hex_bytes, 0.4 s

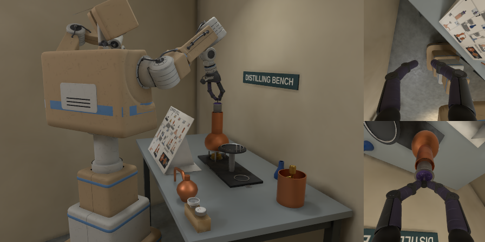R 183 182 1443, 25 94 23, -67 0 74, 9, tips 0 -14 146, 0 12 146. L -351 174 1601, 0 100 0, 86 0 -50, 26, tips 0 22 146, 0 -21 147. Base. Camera 525, 0 21 98, 100 1 0

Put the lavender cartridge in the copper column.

82580587C800800800FFF800800800800800800800800800800800800CAD800800800800800800800800800
